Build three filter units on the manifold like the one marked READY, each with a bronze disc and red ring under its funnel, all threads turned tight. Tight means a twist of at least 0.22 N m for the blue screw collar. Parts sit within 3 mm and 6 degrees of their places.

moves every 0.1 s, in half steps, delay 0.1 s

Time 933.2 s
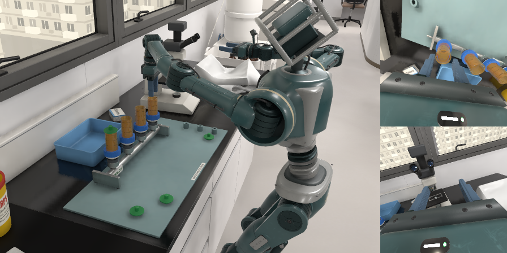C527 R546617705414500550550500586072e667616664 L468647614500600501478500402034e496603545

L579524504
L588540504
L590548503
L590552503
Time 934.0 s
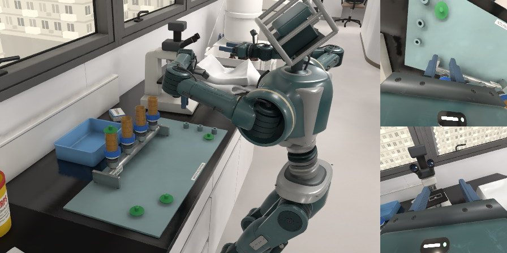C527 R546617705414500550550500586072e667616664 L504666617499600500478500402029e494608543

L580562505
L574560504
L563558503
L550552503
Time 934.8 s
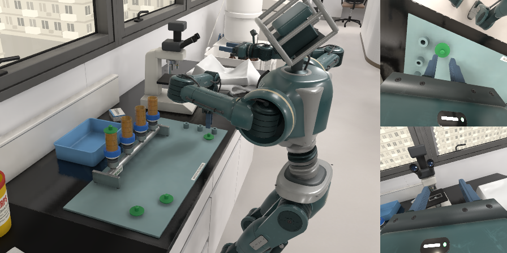C527 R546617705414500550550500586072e667616664 L527686618500600500478500402029e497617550

hold
hold
hold
L499508502
L500520504
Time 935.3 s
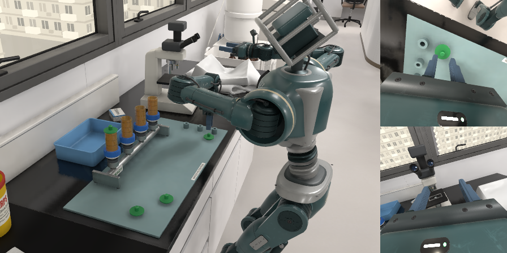C527 R546617705414500550550500586072e667616664 L527688618500600500478500402029e498618551

L500536504
L498546504
L499540502
L500526500
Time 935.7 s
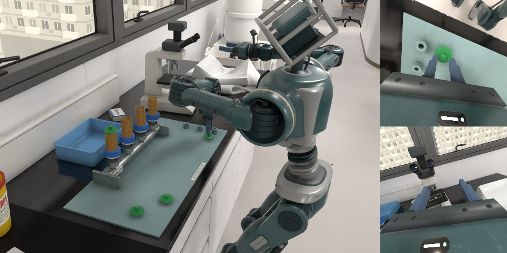C527 R546617705414500550550500586072e667616664 L527694619500600500478500402029e498622552

L500512500
hold
hold
L500500500500500500471
hold
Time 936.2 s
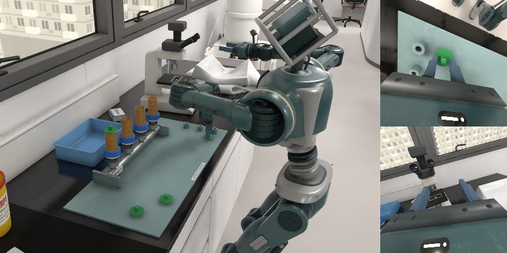C527 R546617705414500550550500586072e667616664 L527698619500600500478500403029e499624552

hold
hold
hold
hold
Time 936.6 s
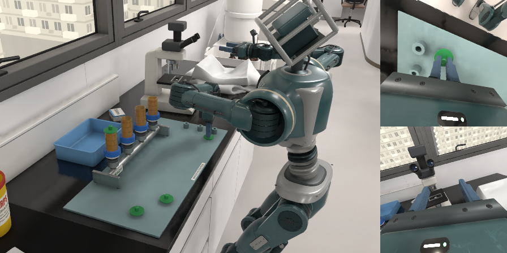C527 R546617705414500550550500586072e667616664 L527698619500600500478500403012e499624552

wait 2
L500496500
L498490499
L496476500
L494460499
L480438499e493460487
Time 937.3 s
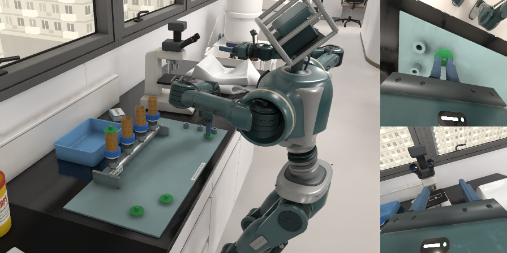C527 R546617705414500550550500586072e667616664 L527696619500600500478500402012e498622552

L467422499
L450414497
L436414494
L424416495
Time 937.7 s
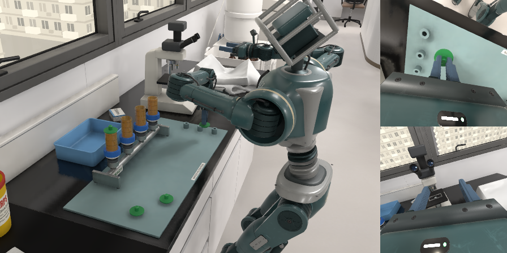C527 R546617705414500550550500586072e667616664 L520680618500600500478500402012e496614548

L420420495
L417426496
L413428494
L411432495
